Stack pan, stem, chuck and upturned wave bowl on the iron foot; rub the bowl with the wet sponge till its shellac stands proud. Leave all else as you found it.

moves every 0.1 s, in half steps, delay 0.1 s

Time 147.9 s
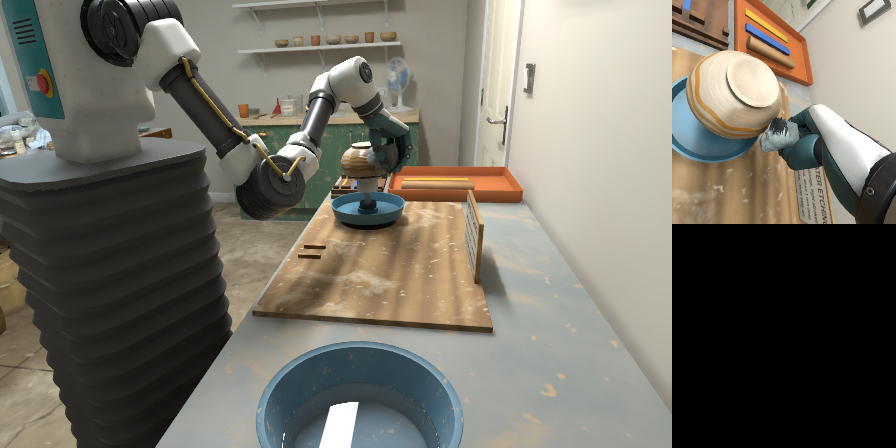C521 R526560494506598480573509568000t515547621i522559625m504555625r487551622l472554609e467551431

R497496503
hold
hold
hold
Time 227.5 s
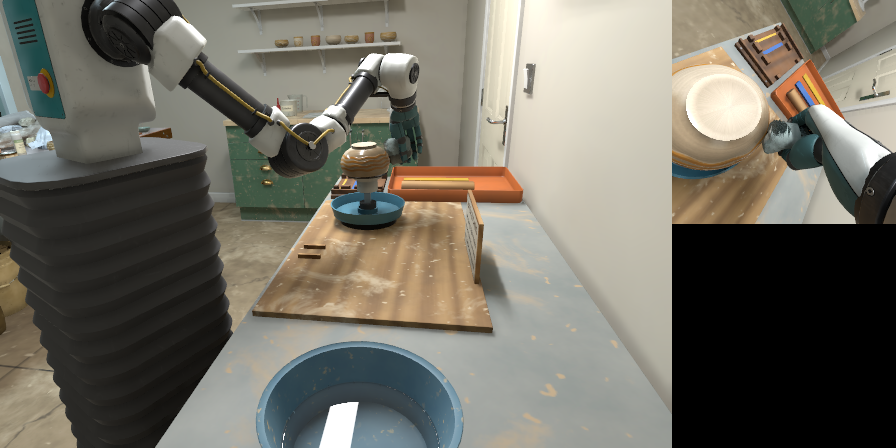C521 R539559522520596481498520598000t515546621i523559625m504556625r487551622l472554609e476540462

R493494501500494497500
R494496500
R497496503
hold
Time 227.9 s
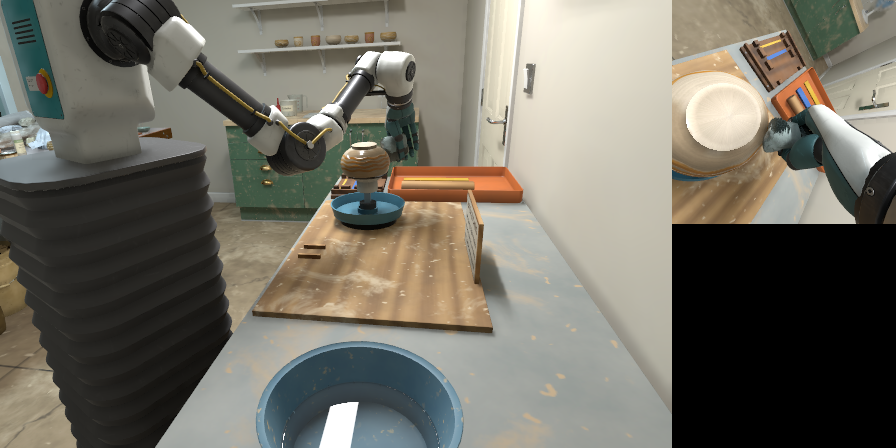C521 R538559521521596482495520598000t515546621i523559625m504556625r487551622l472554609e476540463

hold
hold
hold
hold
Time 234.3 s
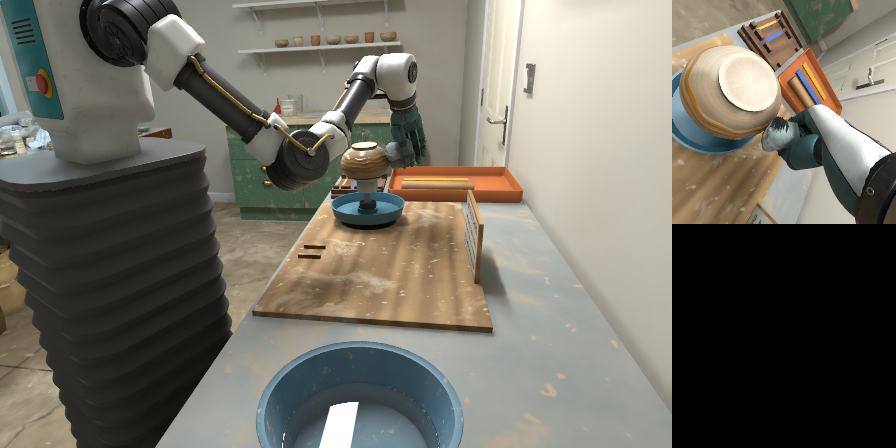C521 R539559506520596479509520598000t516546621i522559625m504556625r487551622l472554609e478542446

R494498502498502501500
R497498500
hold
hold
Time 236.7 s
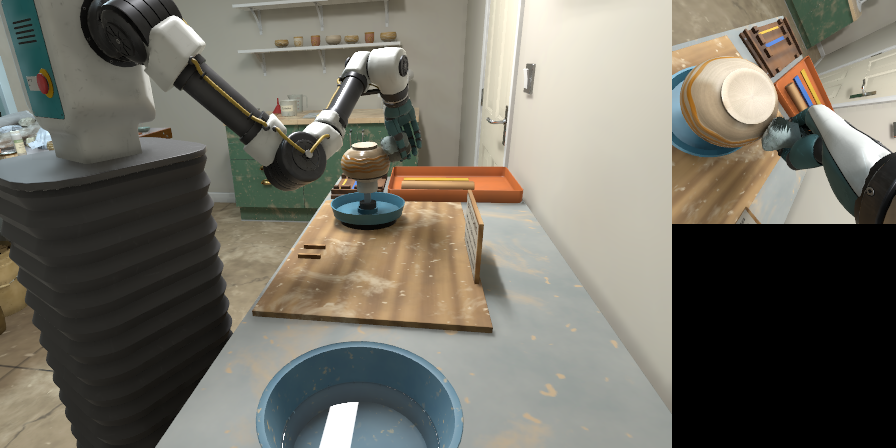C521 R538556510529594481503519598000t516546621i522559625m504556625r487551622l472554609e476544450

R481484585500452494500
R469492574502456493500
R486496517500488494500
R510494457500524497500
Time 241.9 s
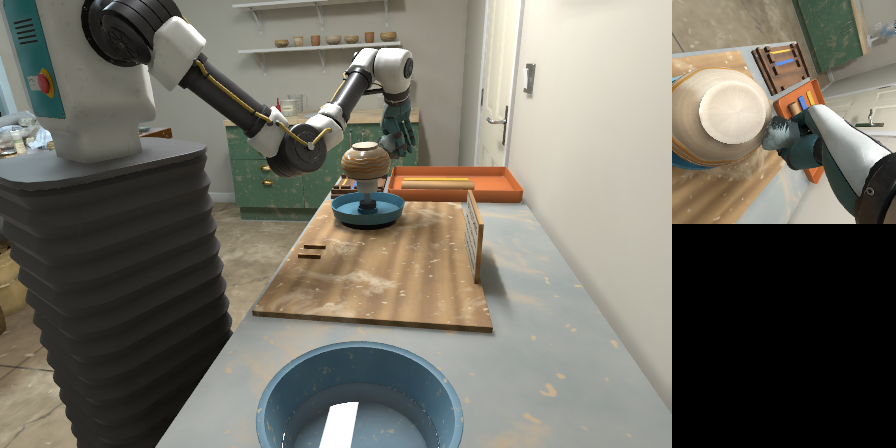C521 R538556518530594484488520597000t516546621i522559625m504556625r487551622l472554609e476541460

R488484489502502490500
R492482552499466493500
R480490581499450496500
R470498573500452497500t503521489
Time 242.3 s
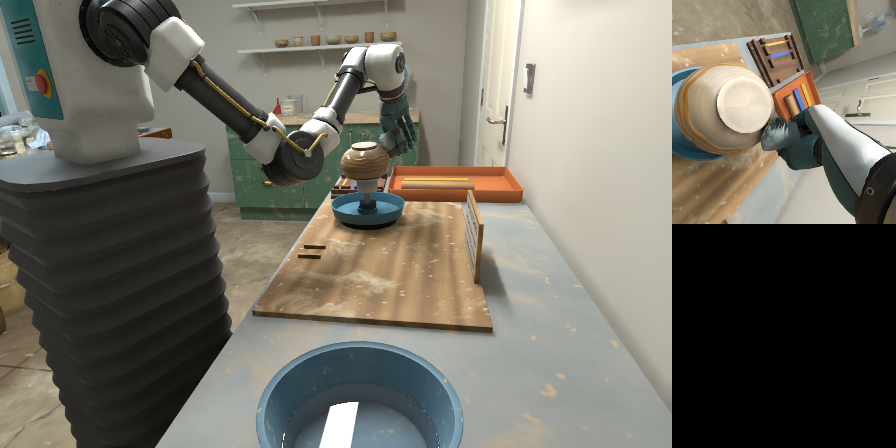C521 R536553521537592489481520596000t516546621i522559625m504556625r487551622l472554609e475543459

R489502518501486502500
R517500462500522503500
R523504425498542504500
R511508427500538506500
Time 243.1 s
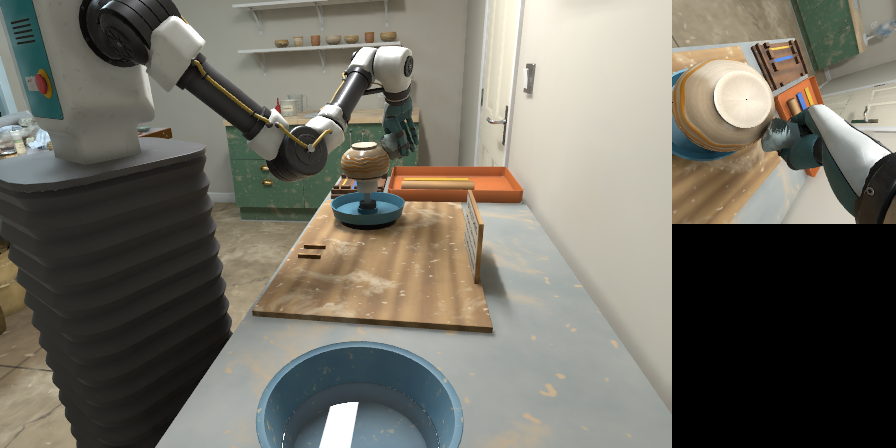C521 R537555522533594489475520595000t516546621i522559625m504556625r487551622l472554609e476541461

R482494516502488496500
R512486456502524493500
R516488420503542492500
R501492428502540493500
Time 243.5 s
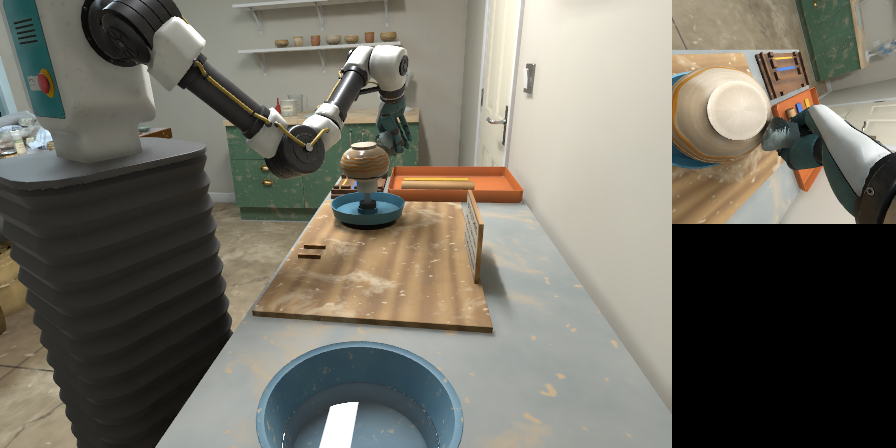C521 R537554518536592488483520597000t516546621i522559625m504556625r487551622l472554609e476543455

R495490485502506496500
R493490548500470497500
R478496579498452501500
R468506570498456504500
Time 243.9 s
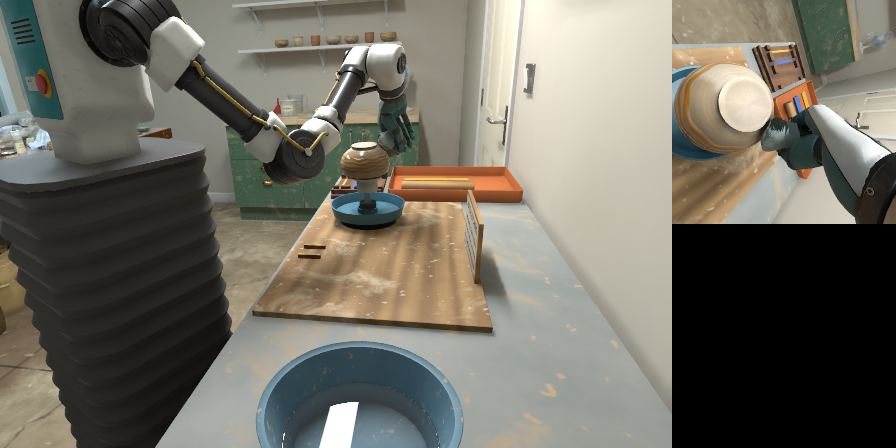C521 R537553520539592491477519595000t516546621i522559625m504556625r487551622l472554609e475543456

R494510518498488507500
R529512460497524508500
R539520419495544512500
R528532418496540517500
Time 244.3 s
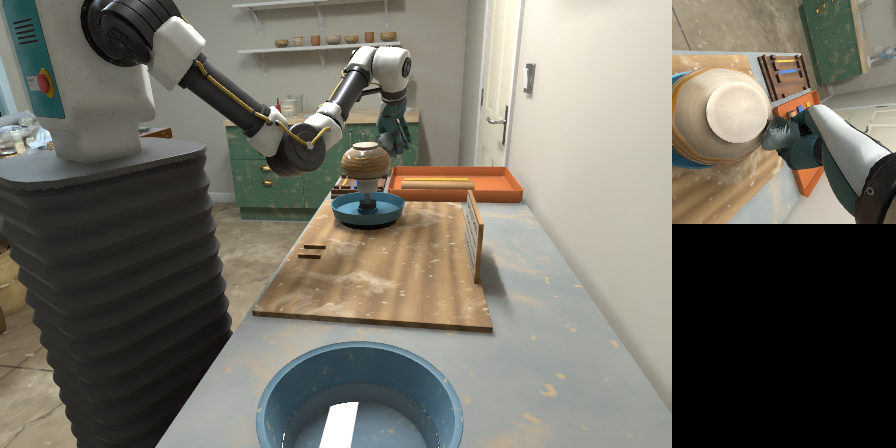C521 R538556521533594489475520595000t516546621i522559625m504556625r487551622l472554609e476541461

R517536477494512518500
R512536545494480518500
R489532586494460518500
R456534590494452518500
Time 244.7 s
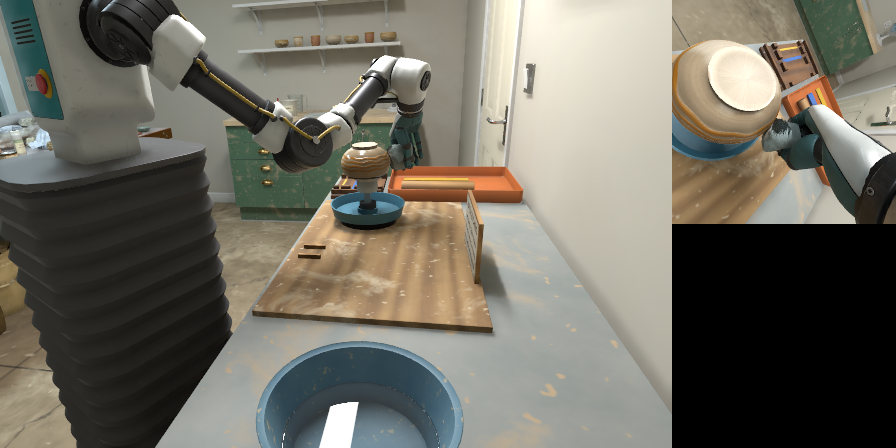C521 R541565522519597484470521593000t516546621i522559625m504556625r487551622l472554609e479536466

R459534548495470515500
R500528479495508512500
R527518421495536510500
R518514401498546507500
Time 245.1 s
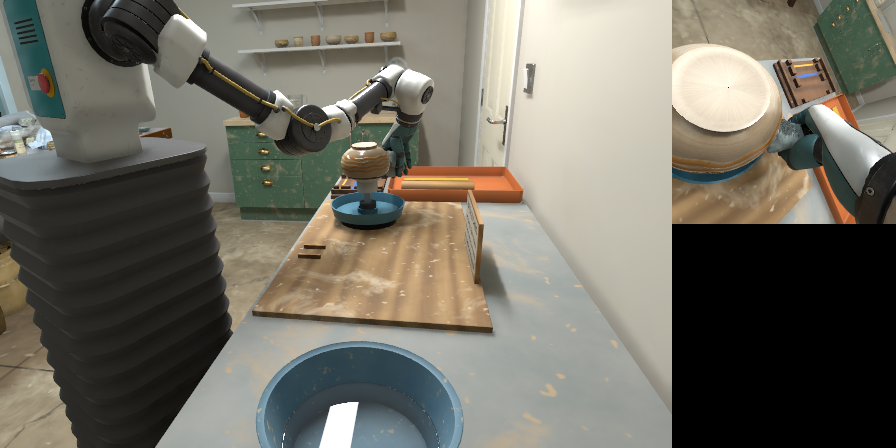C521 R538572525510598481463521591000t516546621i523559625m504556625r487551622l472554609e479533471

R502510441500526503500
R495502522501488502500
R484494582500460500500
R457490597499450498500
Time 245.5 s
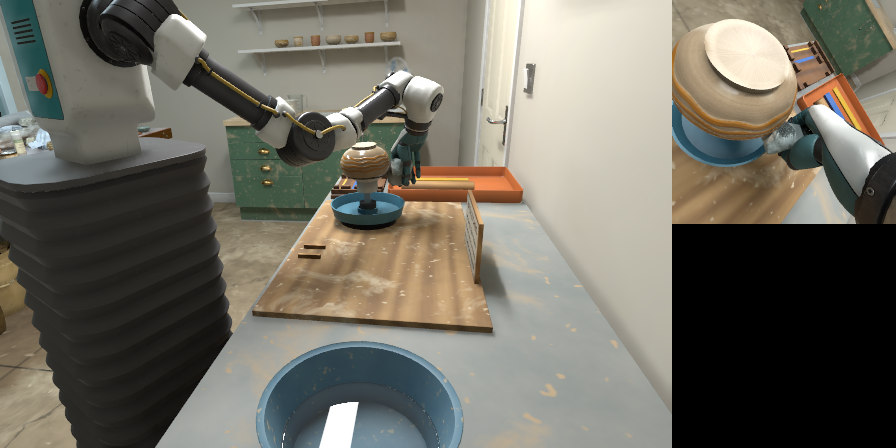C521 R539574521506598481465520592000t516546621i523558625m504556625r487551622l472554609e480533469

R465490554
R507492484500508497500
R534492423502536496500
R526490401503546495500
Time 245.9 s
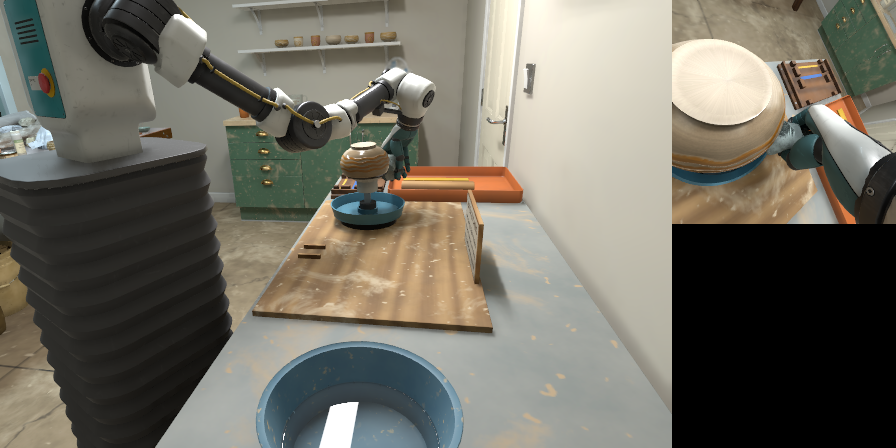C521 R539573522508598480465521591000t516546621i522559625m504556625r487551622l472554609e480533468

R510484447503526492500
R502480530505488490500
R483472591505460488500
R454464603505450488500
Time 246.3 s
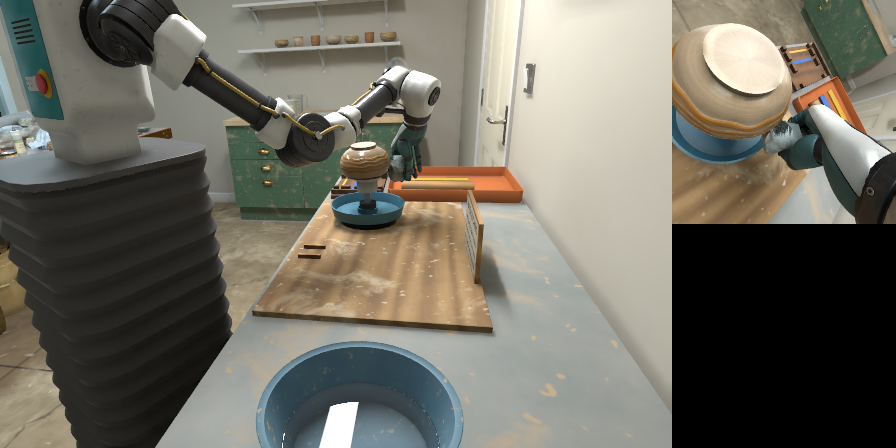C521 R540570522515598484465520591000t516546621i522559625m504556625r487551622l472554609e480534468

R462460557504470486500
R507460481505508485500
R534464426507534486500
R526466407508542485500
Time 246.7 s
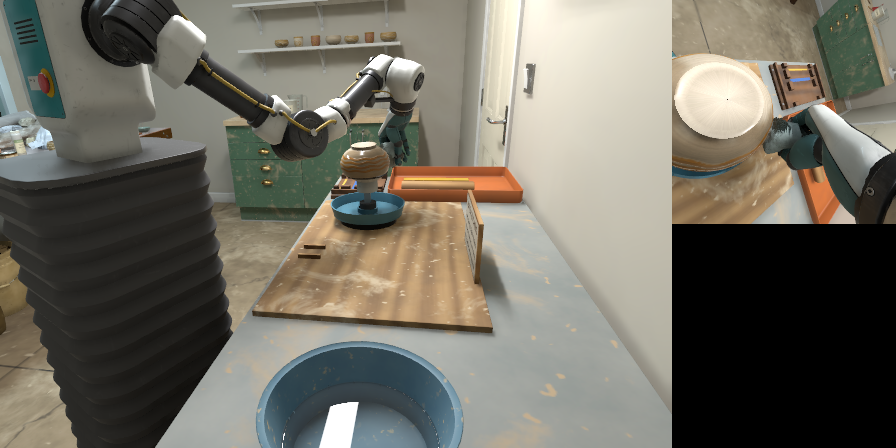C521 R539562524525596487465521591000t516546621i522559625m504556625r487551622l472554609e479537465

R506474427505534488500
R494486463502518493500
R492496491499508498500
R494498500
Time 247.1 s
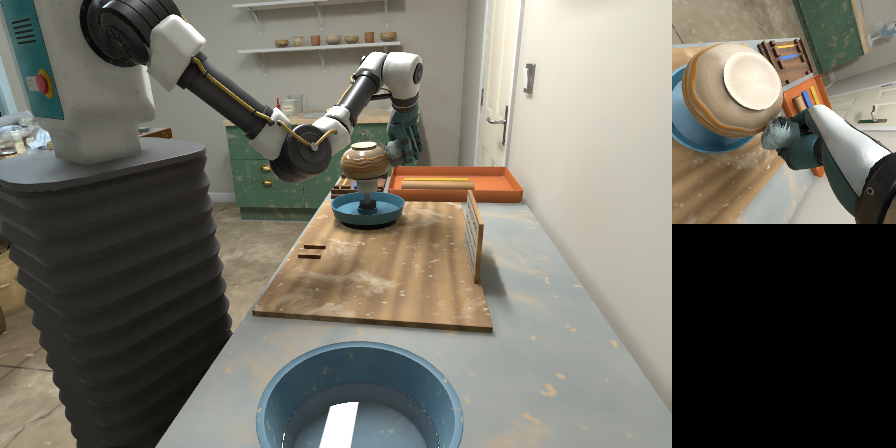C521 R540559513528595485482520596000t516546621i522559625m504556625r487551622l472554609e479541452

hold
hold
R496496495
hold
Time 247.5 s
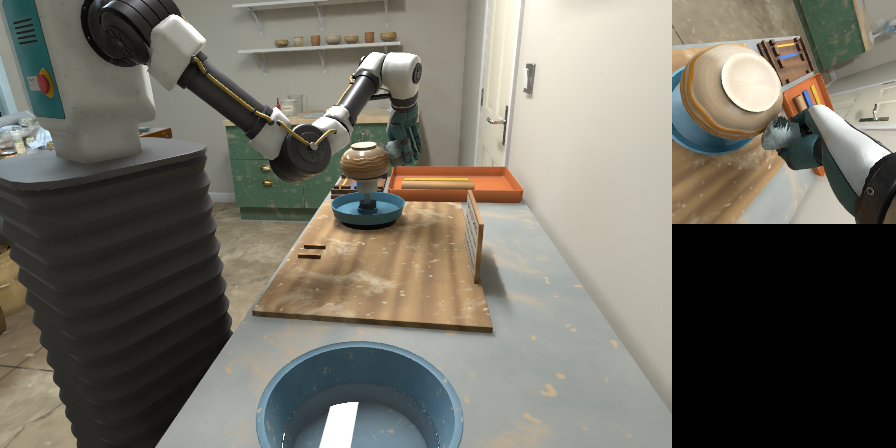C521 R540560513528595485483521596000t516546621i522559625m504556625r487551622l472554609e479541452

hold
R491480529502494496500
R484466556503488492500
R469468566504482489500
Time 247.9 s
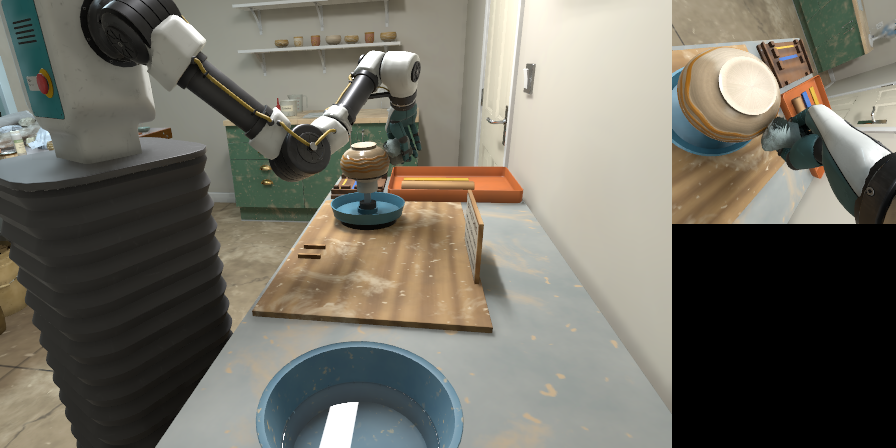C521 R539557519531594487479520596000t516546621i522559625m504556625r487551622l472554609e478540458

R459482548502484490500
R480488501503506492500
R505488454502530493500
R510492426502542496500
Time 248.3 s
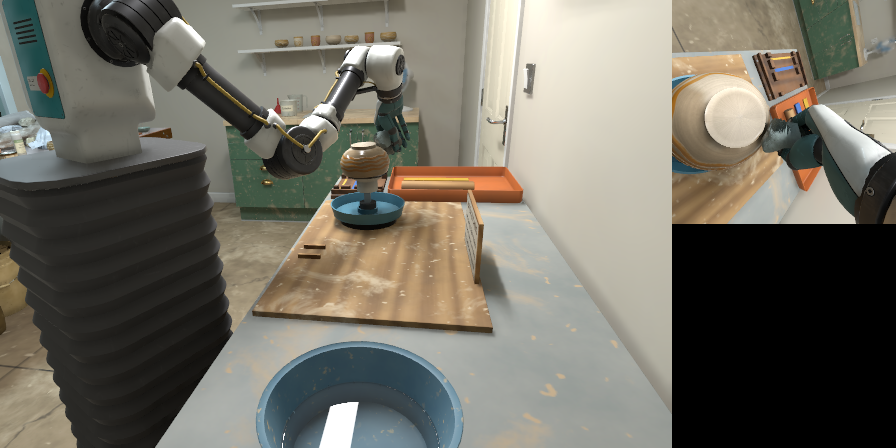C521 R536554521536592487484520597000t516546621i522559625m504556625r487551622l472554609e475543459

R500498432502536499500
R501498486498504501500
R503496550497470503500
R488502584498452504500
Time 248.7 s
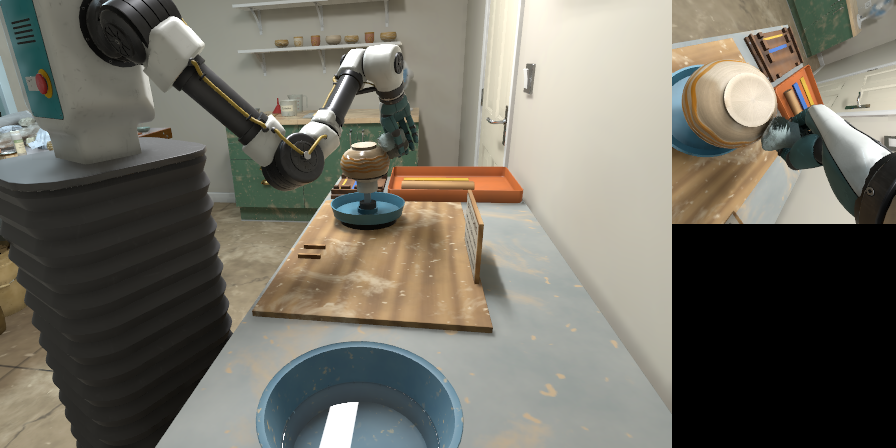C521 R538554517535593485488520597000t516546621i522559625m504556625r487551622l472554609e476543456

R474508575500454506500
R493508516500486506500
R520502456498524504500
R522500418500542500500
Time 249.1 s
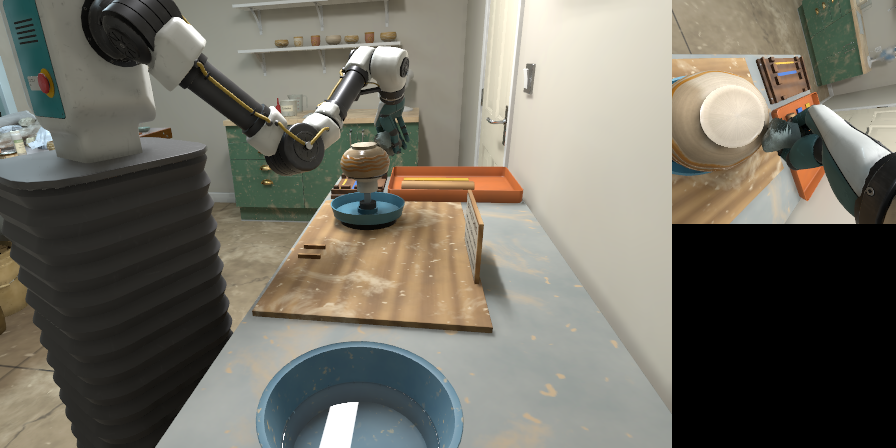C521 R536556524533594489474520594000t516546621i522559625m504556625r487551622l472554609e475541464

R506498424500538497500
R494490484502506496500
R489482552502472493500
R472484582502454493500
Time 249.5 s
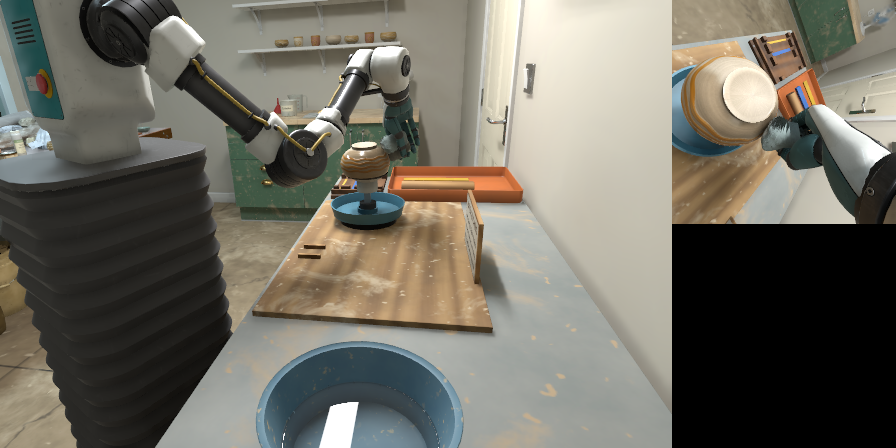C521 R538555515533593486488519597000t516546621i522558625m504556625r487551622l472554609e477543452

R459490569502456493500
R485494513500488494500
R515496459500524497500
R523500425500542500500
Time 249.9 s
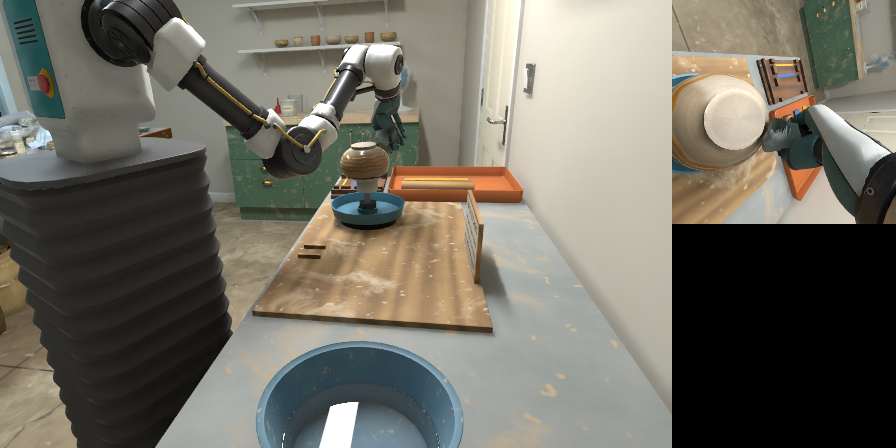C521 R535554525539592492472520594000t516546621i522559625m504556625r487551622l472554609e474542462

R513504429500538503500
R508506488498506507500
R507508554496472511500
R487516590496454514500
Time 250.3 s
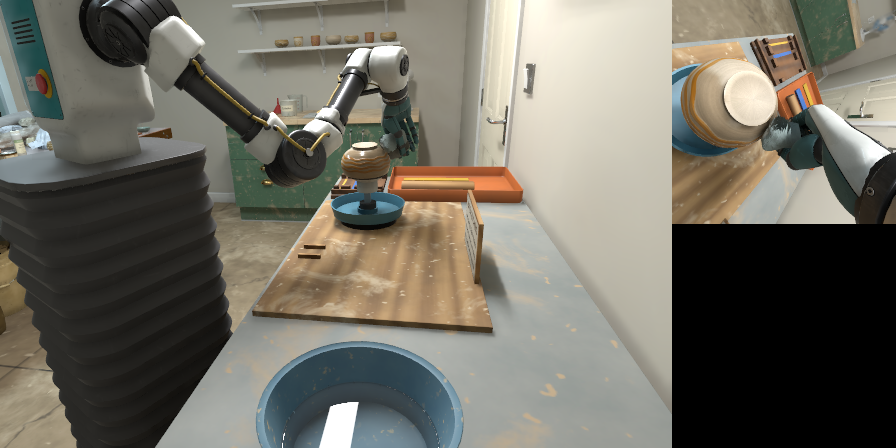C521 R538555516534593487485520597000t516546621i522558625m504556625r487551622l472554609e476543453

R474526580495456515500
R500538518493490519500
R535546452491524521500
R534548405493542519500
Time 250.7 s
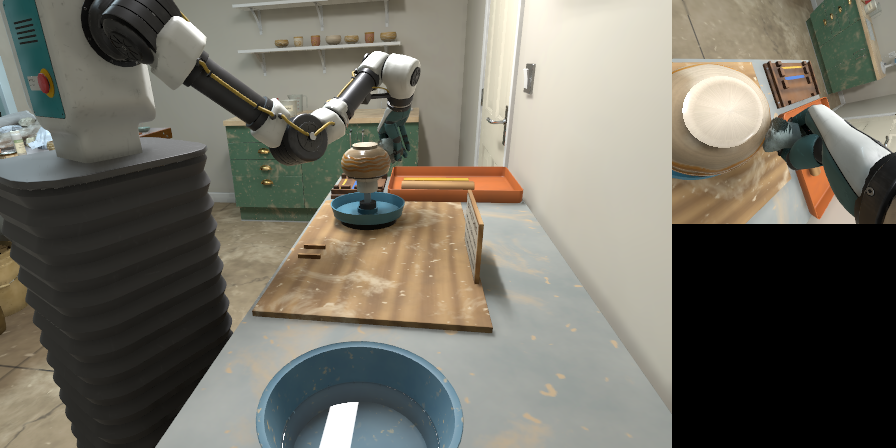C521 R538562527523596487466521592000t516546621i522559625m504556625r487551622l472554609e477537468

R513546405496542520500
R498534470497512515500
R495520549498478510500
R475508590497458508500
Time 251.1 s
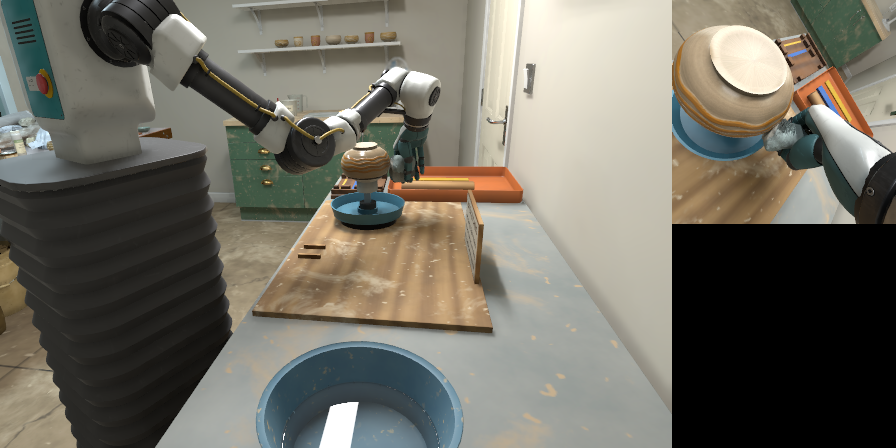C521 R541572514508598481479520596000t516546621i522558625m504556625r487551622l472554609e481538457

R452502591497452505500
R470500536497476503500
R511500467500514500500
R529500414502542499500
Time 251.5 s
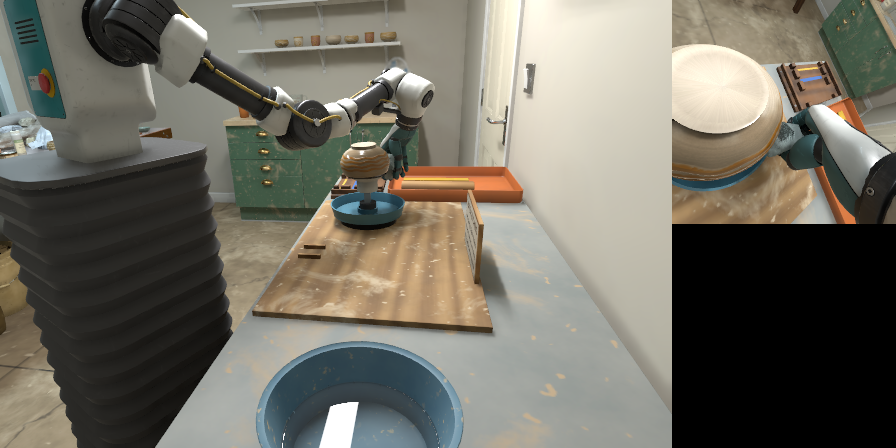C521 R536573528508598480458521588000t516546621i523558625m504556625r487551622l472554609e479531475

R518498401502546499500
R503496458502520499500
R498494541502482499500
R481486595502456496500
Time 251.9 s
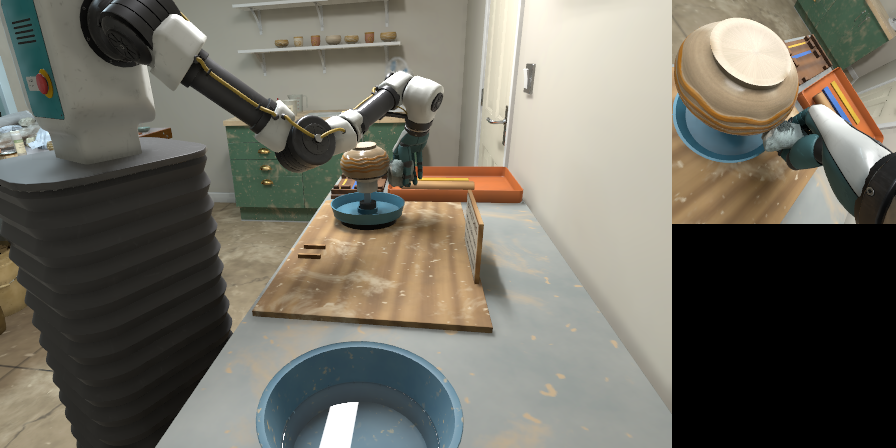C521 R540574514504598480477520595000t516546621i522558625m504556625r487551622l472554609e481537458

R455478599500450494500
R474476543502478490500
R518480469504516489500
R538480412505540488500
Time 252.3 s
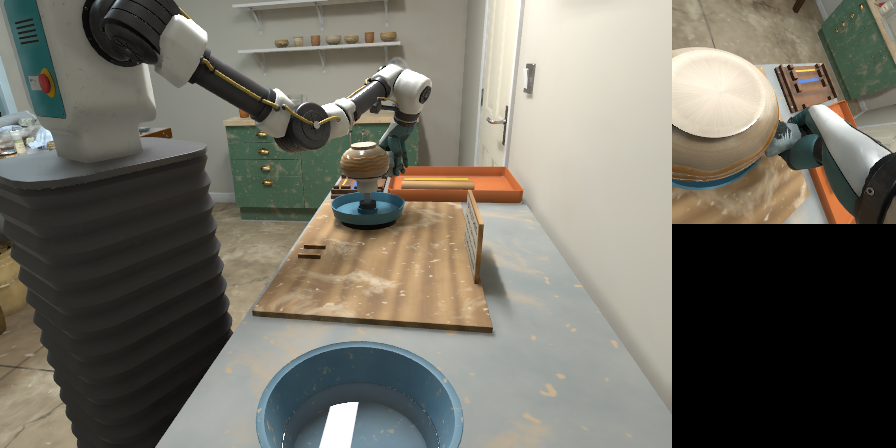C521 R536571529513598483458521588000t516546621i522559625m504556625r487551622l472554609e478532474

R523476398505546488500
R505466459504518486500
R495456546505480485500
R473452594505460485500
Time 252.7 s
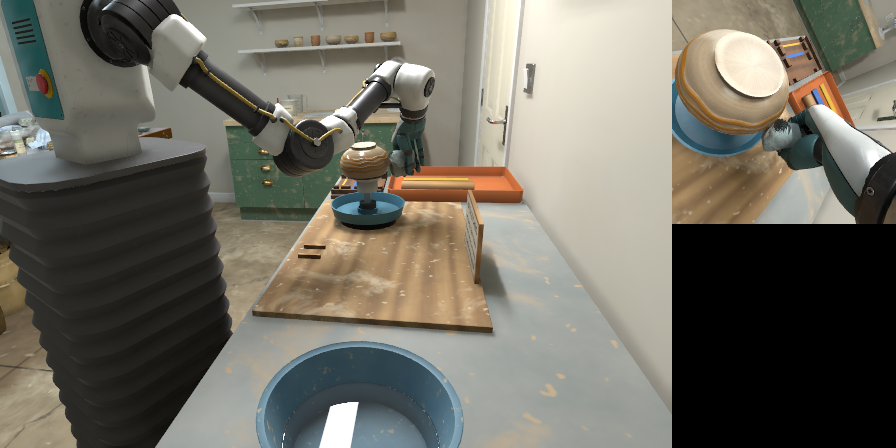C521 R542565515519597484478520595000t516546621i522558625m504556625r487551622l472554609e480539456

R449458591505456485500
R452472554504466489500
R472486519502482496500
R489494499
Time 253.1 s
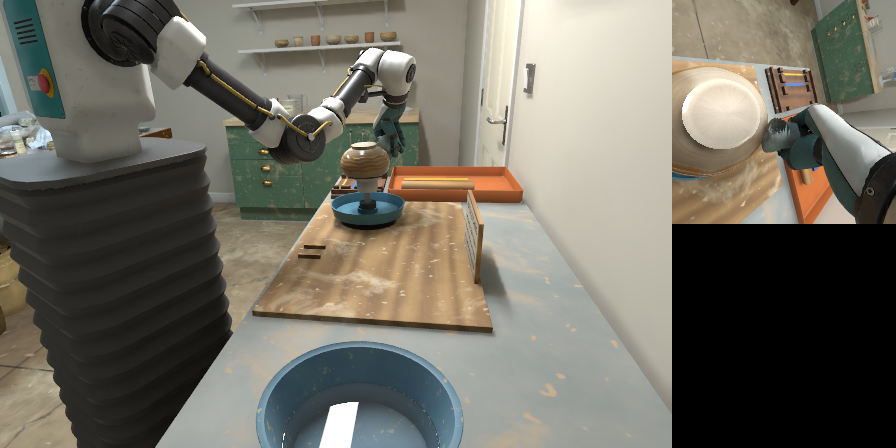C521 R534559531531595493455521587000t516546621i522559625m504556625r487551622l472554609e476537470

R496498498501498502500
hold
R495496504
hold
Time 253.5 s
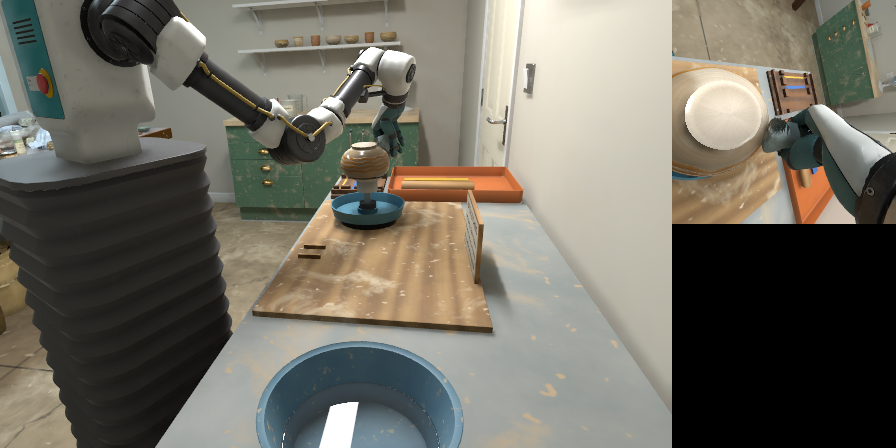C521 R534559531530595494454520586000t516546621i522558625m504556625r487551622l472554609e476537470

hold
hold
hold
hold
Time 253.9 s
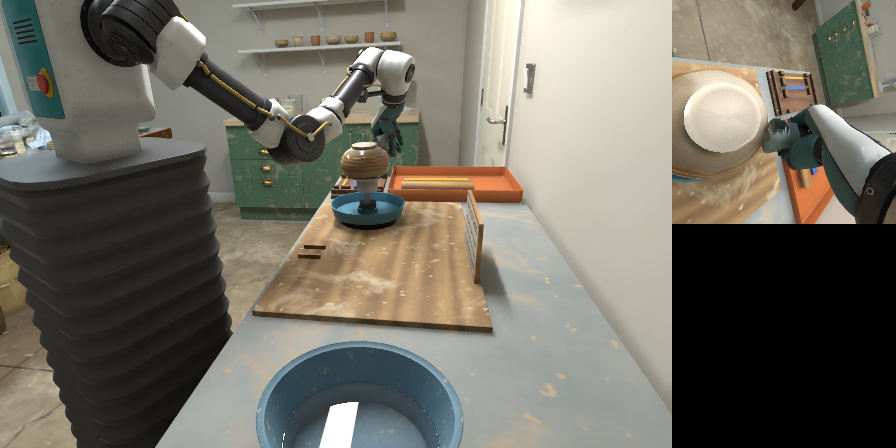C521 R534559531530595494454520586000t516546621i522559625m504556625r487551622l472554609e475537470

R497496497
hold
hold
hold
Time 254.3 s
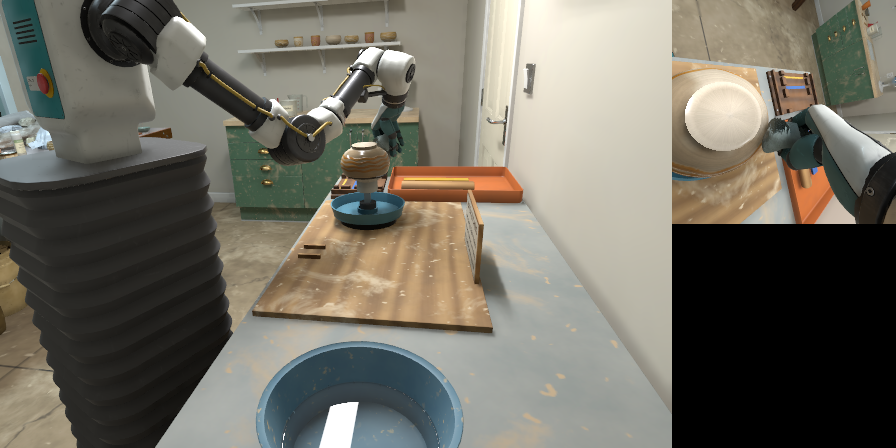C521 R534559531530595494454520586000t516546621i522559625m504556625r487551622l472554609e476537470

R516486463502522493500
R531476429505544488500
R521478411505550488500
R502484425504538489500
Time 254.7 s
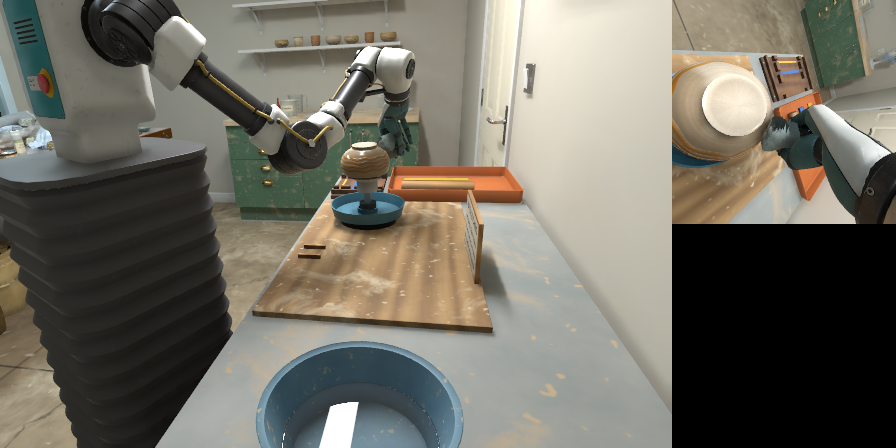C521 R538556519534593489477520595000t516546621i522559625m504556625r487551622l472554609e477541457

R491482487502504490500
R485480550502468493500
R469490577500452494500
R459500566500454497500
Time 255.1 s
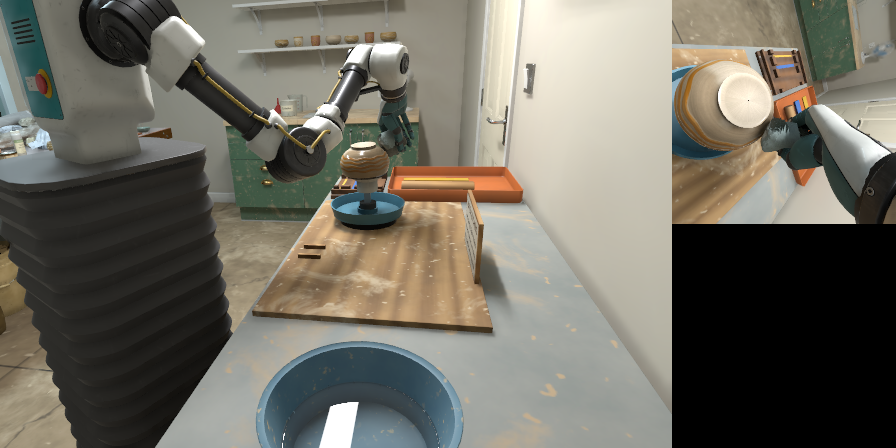C521 R536553524540591495466519592000t516546621i522558625m504556625r487551622l472554609e475542460

R487504516500488500500
R523502462500524503500
R533504427498542504500
R524506430498540507500
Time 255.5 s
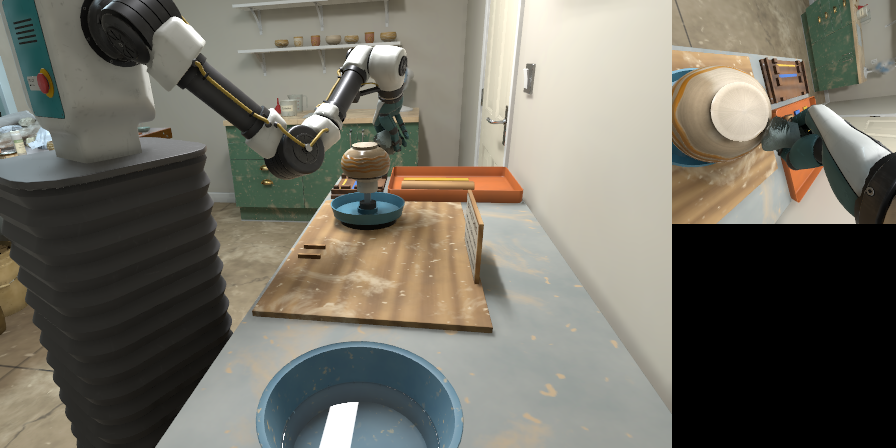C521 R536554522539592494469519593000t516546621i522559625m504556625r487551622l472554609e475542460

R509504489498506507500
R496498554498470504500
R468496583500454500500
R452496570500456497500
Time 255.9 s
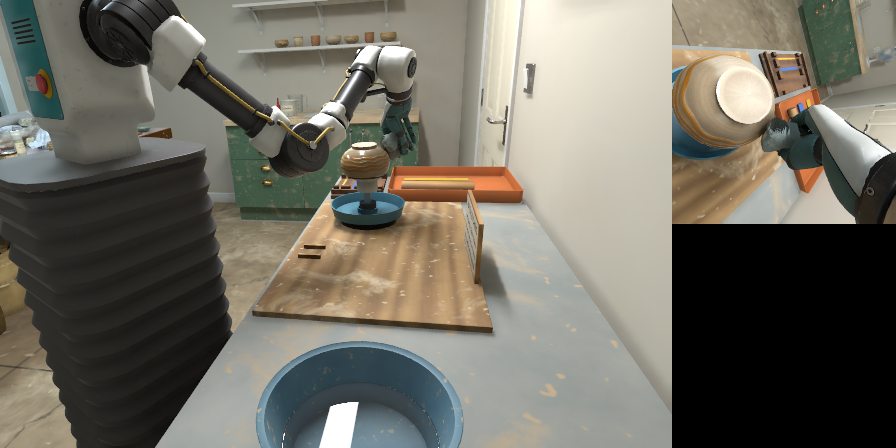C521 R537555525536593495463519591000t516546621i522558625m504556625r487551622l472554609e477540463

R478494514502488496500
R516488454502524493500
R526488420503544492500
R513490426505540493500
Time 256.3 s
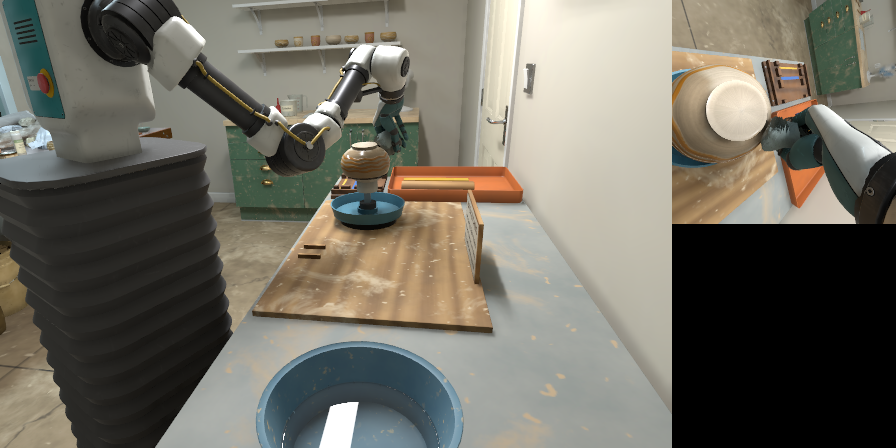C521 R537554521539592493471520594000t516546621i522559625m504556625r487551622l472554609e476542457

R498490486502508496500
R488488547499472498500
R467496578498454501500
R459504566498456504500
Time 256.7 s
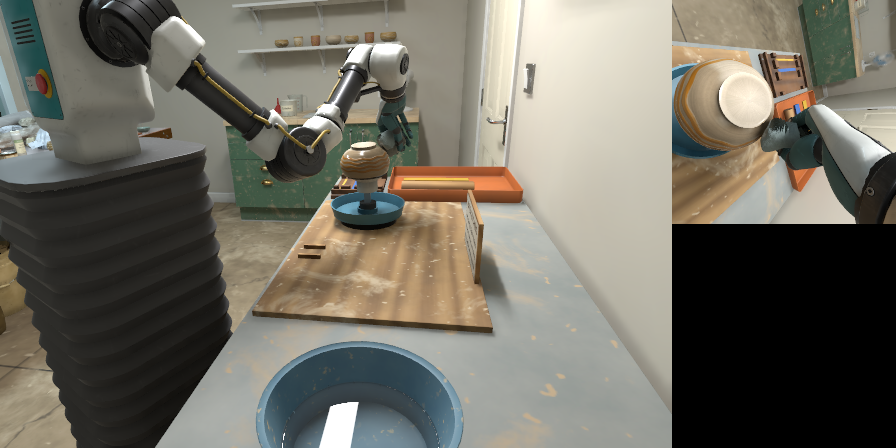C521 R535553525541591498461519590000t516546621i522558625m504556625r487551622l472554609e475541461

R493510516497488505500
R534512463497524508500
R547522426495544512500
R539532422493542516500
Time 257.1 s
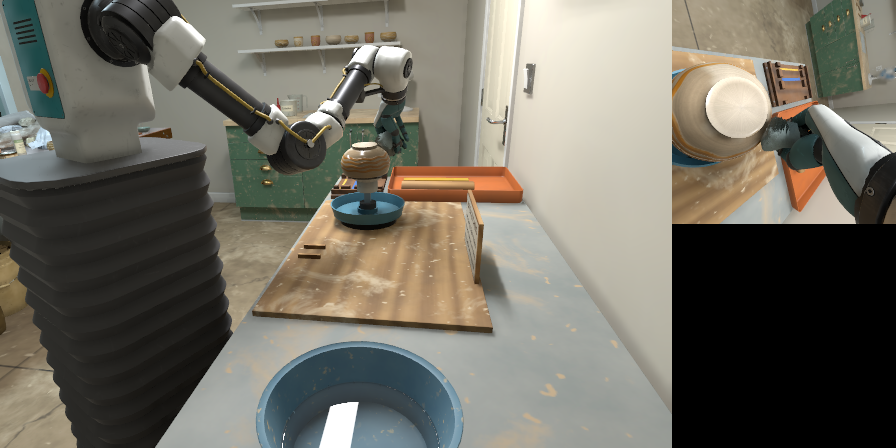C521 R537556524536593494464520591000t516546621i522559625m504556625r487551622l472554609e476540462

R521536479493512516500
R506536547493480516500
R478532585493460516500
R445534587490452516500
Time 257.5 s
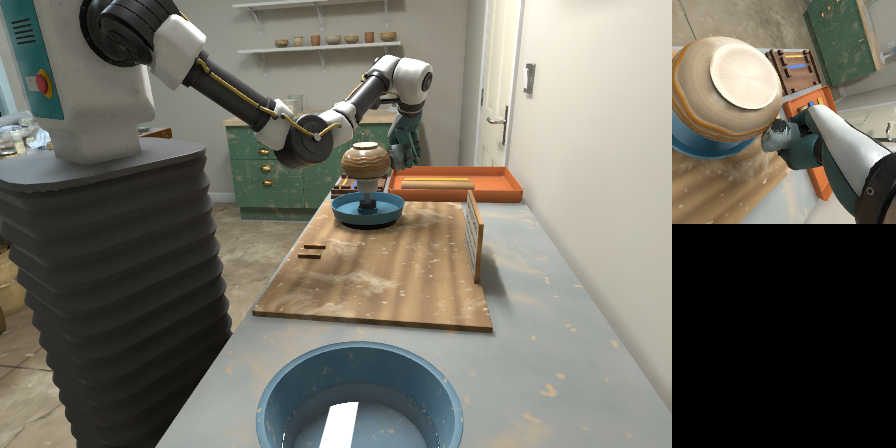C521 R540566525522597488459520589000t516546621i522558625m504556625r487551622l472554609e479534468

R456532543492472515500
R503526476493510514500
R534518423495536510500
R530514400497546505500
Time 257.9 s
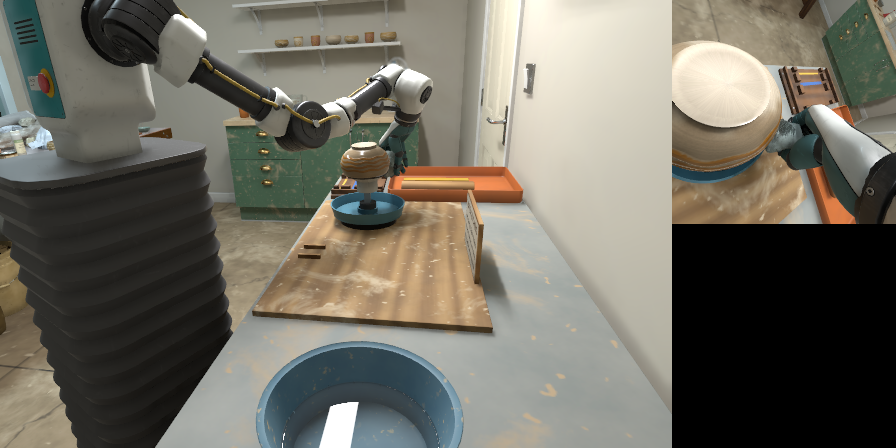C521 R537572527513598483454521586000t516546621i522558625m504556625r487551622l472554609e479531474

R510510441498528504500
R495504522500490503500
R475494582500460500500
R447488592500450497500
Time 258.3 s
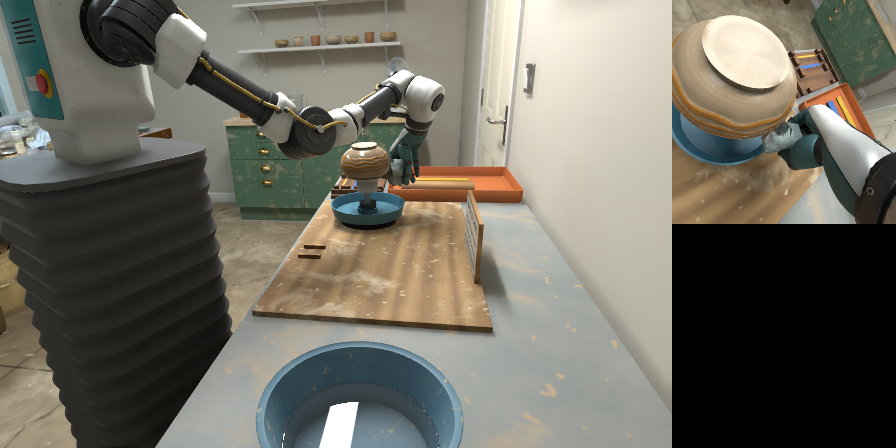C521 R539574523509598482456520587000t516546621i522558625m504556625r487551622l472554609e481530472

R459490548
R507492481500510497500
R541492428502538496500
R539490404503546495500
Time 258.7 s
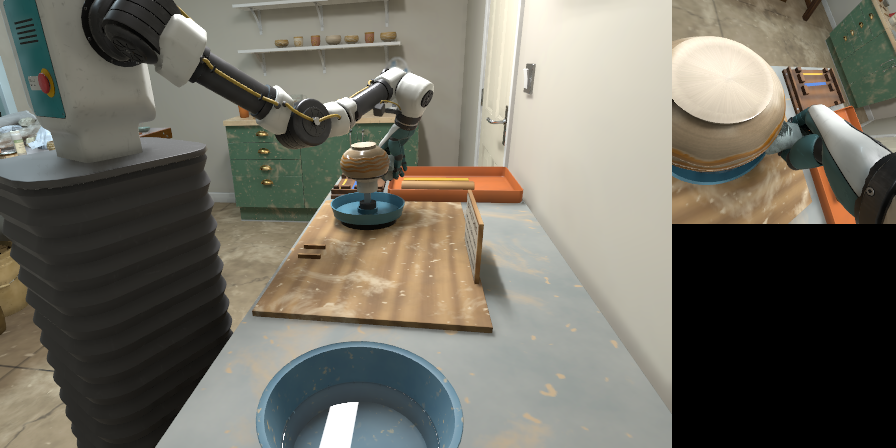C521 R538573524512598482456521587000t516546621i522559625m504556625r487551622l472554609e480532471

R517484446505526493500
R501478528505488490500
R475472587507462489500
R444466598505452488500
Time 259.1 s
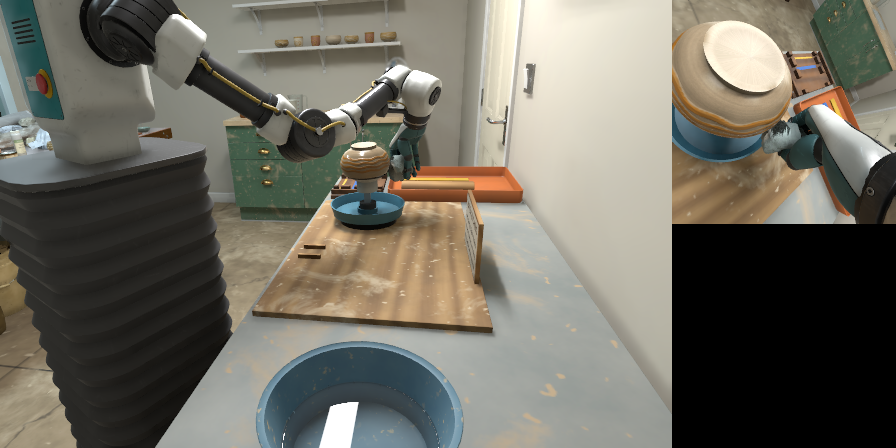C521 R540570525517598486456520587000t516546621i522558625m504556625r487551622l472554609e480533471

R458462549507472486500
R507460481508508488500
R540462426508536488500
R533466409508544485500
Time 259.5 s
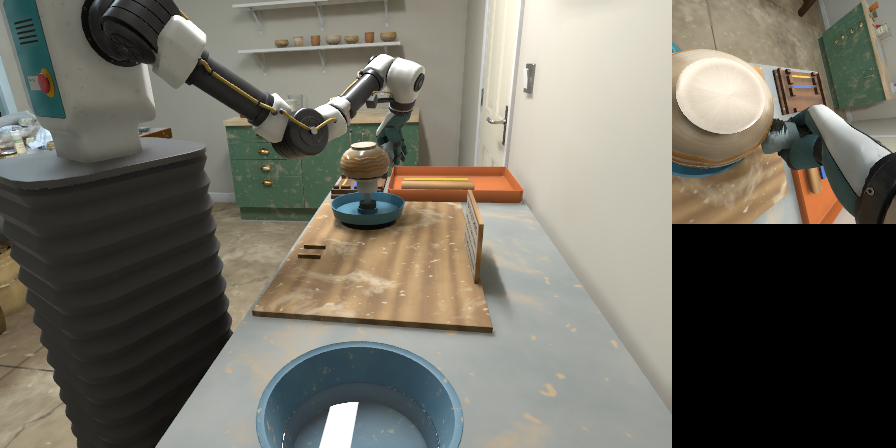C521 R538563528526596491453521586000t516546621i522559625m504556625r487551622l472554609e478534471

R513476429505534488500
R499486462503518495500
R495494488
R493498498499502498500
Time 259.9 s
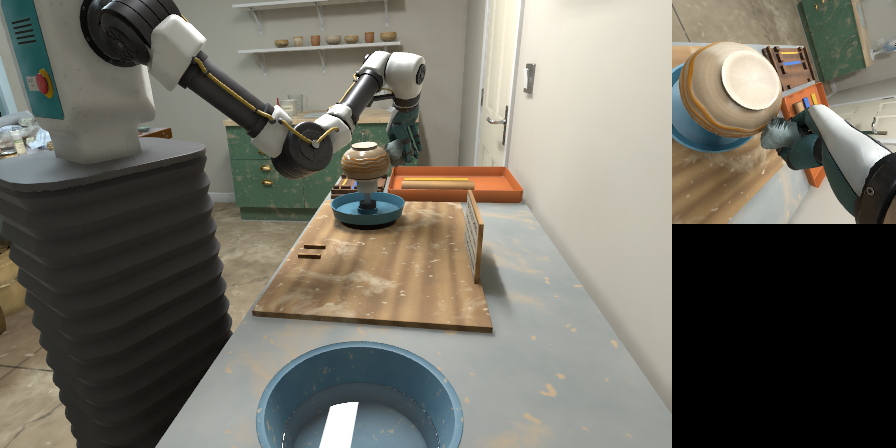C521 R541559516530595489473519594000t516546621i522559625m504556625r487551622l472554609e479540454

R496498498
hold
R497496497500500500500
hold
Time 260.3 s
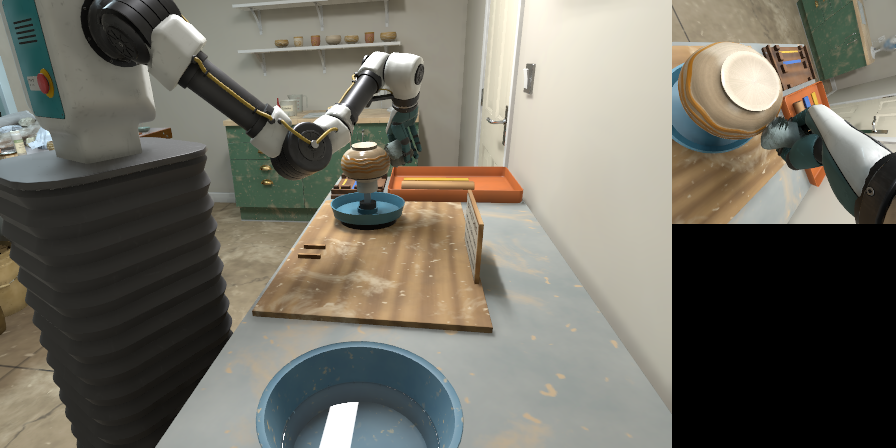C521 R541560516530595488474520594000t516546621i522559625m504556625r487551622l472554609e479540454

R496496498
R488486523502486496500
R475470563505460490500
R454466584507444486500
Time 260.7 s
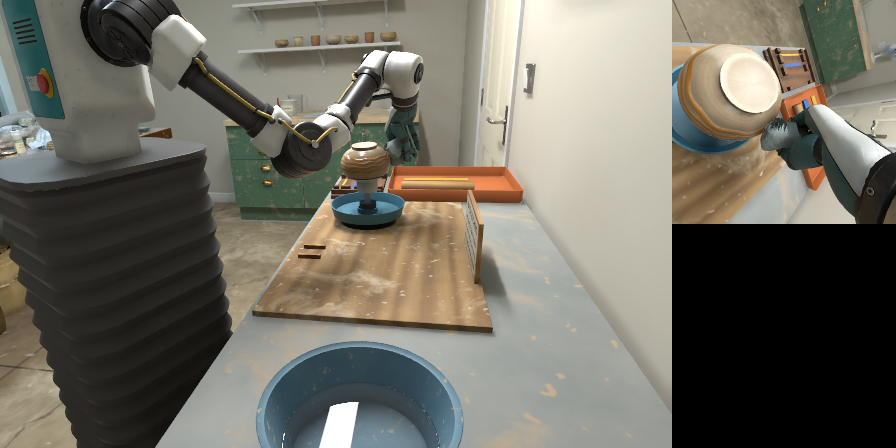C521 R539557521534594494463520591000t516546621i522558625m504556625r487551622l472554609e478539460

R433476573507442489500
R451486532506466492500
R497488481506506492500
R531490444503534495500
